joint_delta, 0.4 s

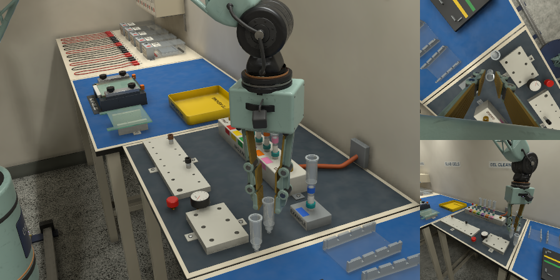R joints 38 36 94 0 50 -83, 659 -501 86, 0 -1 -100, -71 70 0, 31. Torso joints 21. Base. Camera 307 -1204 600, 29 85 -44, 93 -35 -7

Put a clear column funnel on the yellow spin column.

R500495497499508501490 B500500500
